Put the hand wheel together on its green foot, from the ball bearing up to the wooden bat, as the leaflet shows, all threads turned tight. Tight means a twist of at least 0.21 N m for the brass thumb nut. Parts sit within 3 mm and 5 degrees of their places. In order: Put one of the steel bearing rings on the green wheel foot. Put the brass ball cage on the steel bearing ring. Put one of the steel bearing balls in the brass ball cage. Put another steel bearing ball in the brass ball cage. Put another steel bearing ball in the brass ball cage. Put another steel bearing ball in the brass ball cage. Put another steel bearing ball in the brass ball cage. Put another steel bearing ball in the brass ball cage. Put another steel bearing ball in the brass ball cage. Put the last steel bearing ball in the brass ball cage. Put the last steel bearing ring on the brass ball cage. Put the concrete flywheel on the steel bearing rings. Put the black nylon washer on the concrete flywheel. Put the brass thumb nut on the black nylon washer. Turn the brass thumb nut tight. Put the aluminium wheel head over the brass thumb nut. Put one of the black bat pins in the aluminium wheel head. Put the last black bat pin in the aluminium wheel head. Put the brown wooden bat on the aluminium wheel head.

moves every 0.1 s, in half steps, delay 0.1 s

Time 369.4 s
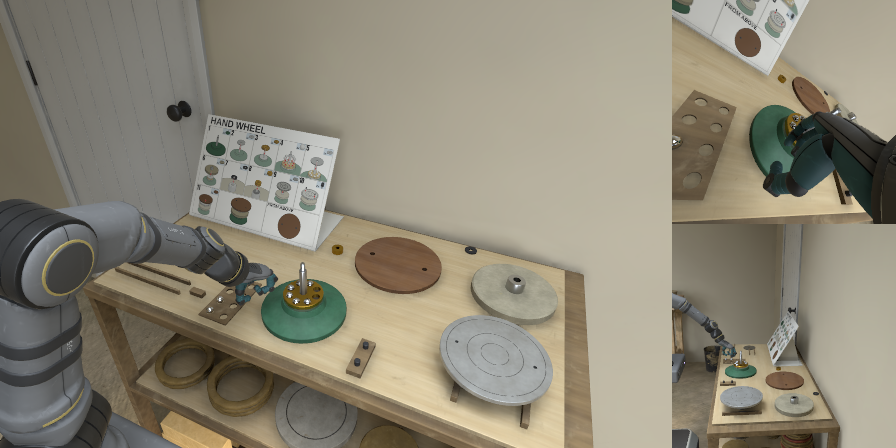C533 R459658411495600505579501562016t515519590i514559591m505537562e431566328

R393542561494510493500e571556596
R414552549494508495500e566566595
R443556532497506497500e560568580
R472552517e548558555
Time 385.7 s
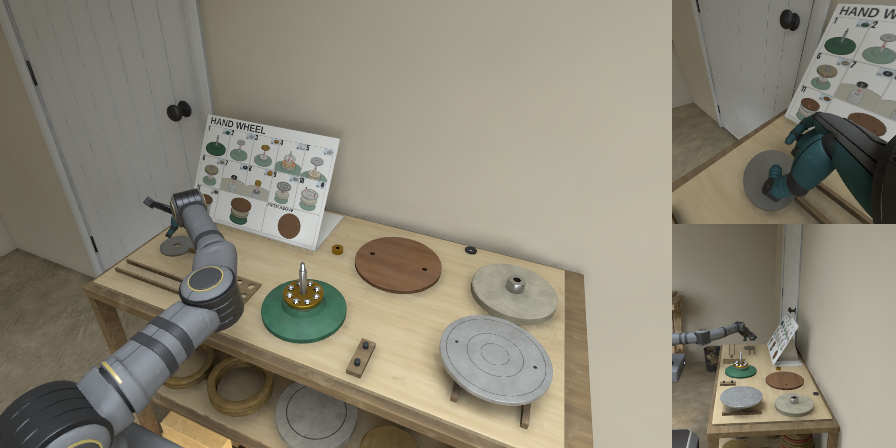C533 R397660475444582509516500599025t513513591i513565592m505536562e453623373

R500528500t500486512i500512512
R501528498t502492509i500505507
R501520498t500495504i500502502
hold
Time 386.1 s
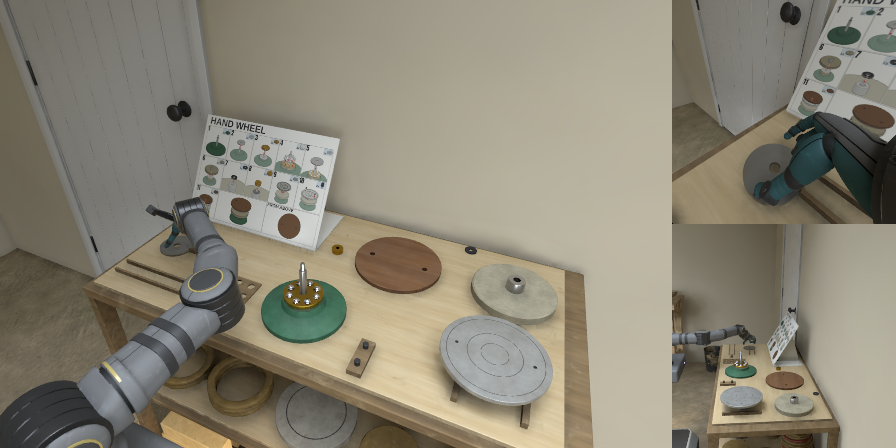C533 R397665475443582509516500599048t514498604i513581605m505536562e453624373

hold
hold
R502476499t500501499i500498498e498478499
R501452498t500505495i500495495e497462497
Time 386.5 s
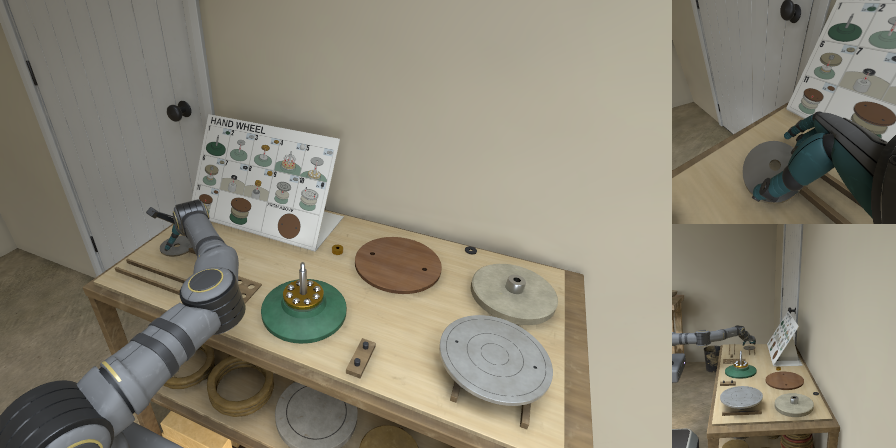C533 R397666475443582509516500599050t513497605i512582605m505536562e453624373

R497420489t500505500i500496501e497432489
R490402474t500500499i500500499e500416479
R480398448t500501498i500500499e509402462
R473408423t500504499i501496499
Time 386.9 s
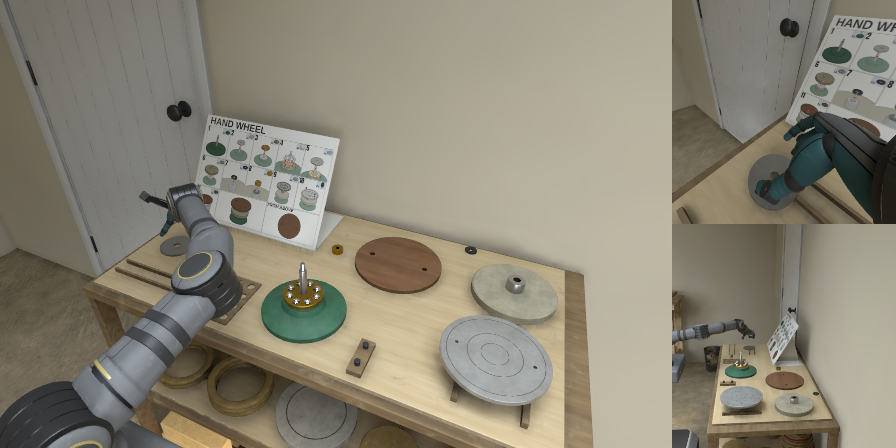C533 R396653473443582509516500599044t513500603i512577603m505536562e452614371

R465422404t499500498i500500497
R460428395t499500500i500499500
R459430391t500504500i500497500m500500499
R459430391t500499498i500501499m500500501
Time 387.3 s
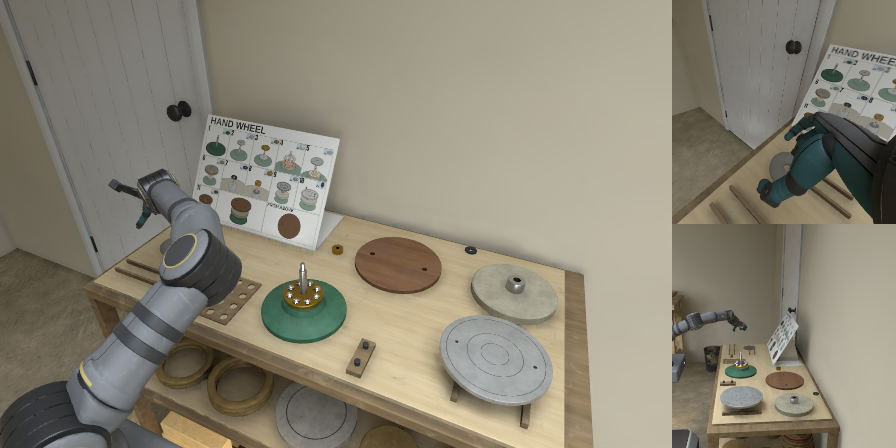C533 R390638457443582510516499599041t512502601i513576602m505536562e455598361

R460430393t499498498m500500501e503438426
R460430393t500497498e503448426
R460432395e502456429
R462434401e501464435
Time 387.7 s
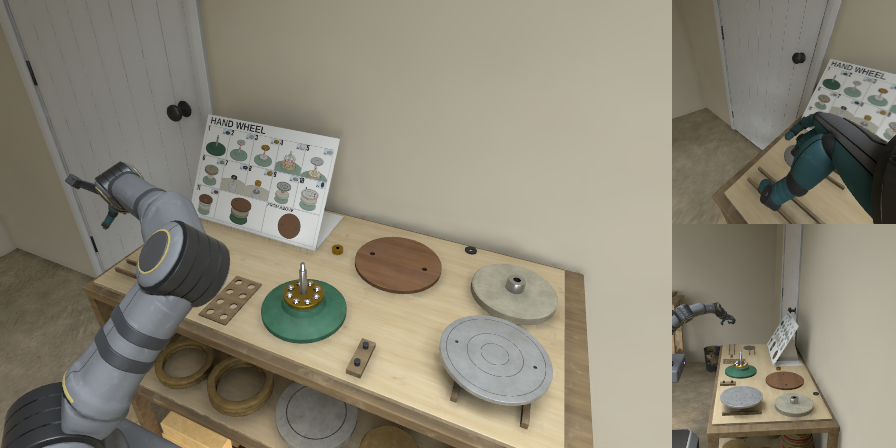C533 R382626438443582510516499599042t512502600i513577600m505536563e456585347

R466444416e503476447
R475454432e504486459
R485470458e503494476
Re503500491
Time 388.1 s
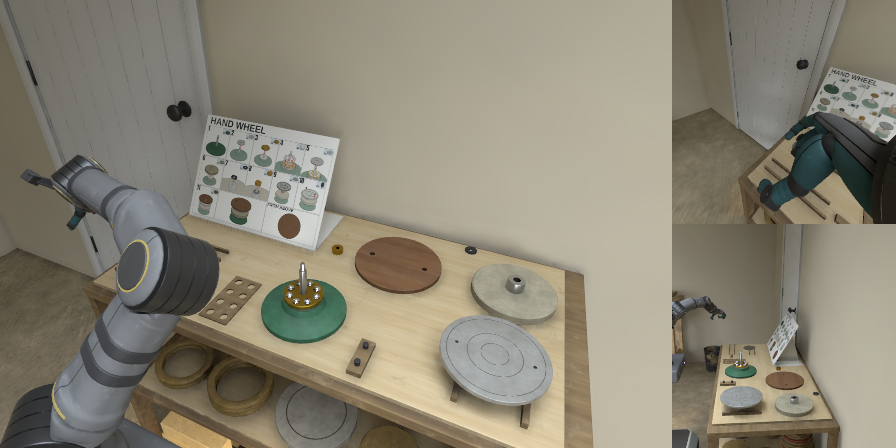C533 R377617424443582510516500599043t513501599i513577600m505536563e456580337

hold
hold
hold
hold
hold
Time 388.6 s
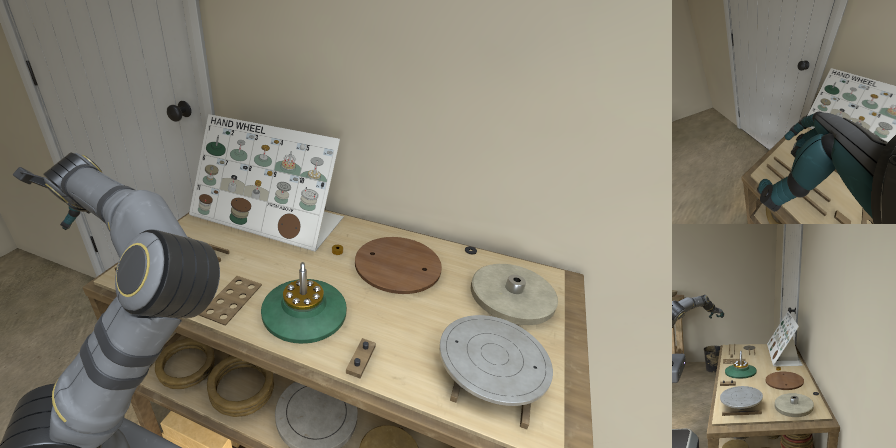C533 R376616422443582509516500599043t513501599i513577600m505536563e456579335

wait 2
R502496501
R507490502502502499500
R514478504505502496500e491488484
R521462506508504493500e481476470
R526444509512504490500e469466459
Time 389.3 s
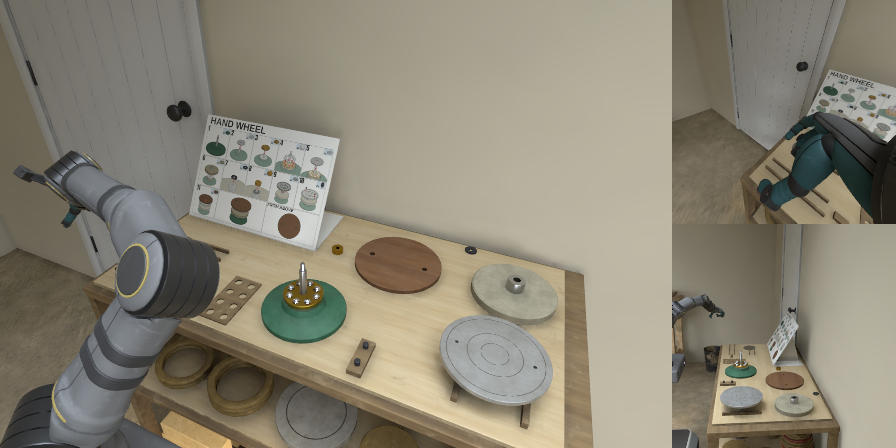C533 R377615423444582510516499599043t513501599i513577600m505536563e456579335

R526432509513504488500e456460451
R524424510514504485500e442456446
R516424510515504481500e426454447
R504430513515502479500e409456454
